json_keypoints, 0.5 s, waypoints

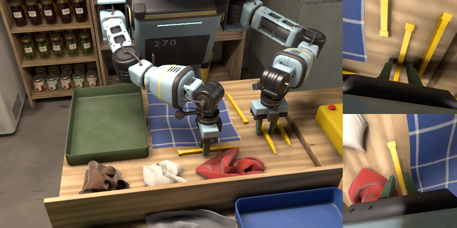R 616 11 20, 0 -2 -100, -100 0 0, 28. L 558 235 14, -1 0 -100, 0 100 0, 36. Base. Camera 1441 -201 832, -78 10 -62, 14 99 -1
{"right": {"points": [616.6, 13.6, 139.9, 640.4, 11.2, 19.9, 592.5, 11.2, 20.0]}, "left": {"points": [558.8, 234.2, 134.2, 557.9, 262.7, 14.3, 557.8, 206.4, 14.1]}, "base": [0.0, 0.0, 0.000]}

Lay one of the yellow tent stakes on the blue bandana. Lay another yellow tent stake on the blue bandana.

{"right": {"points": [616.7, 13.6, 140.1, 626.5, 11.3, 20.1, 606.5, 11.2, 20.1]}, "left": {"points": [558.8, 234.4, 134.3, 557.9, 244.8, 14.4, 557.9, 224.5, 14.3]}, "base": [-0.3, 0.3, 0.000]}
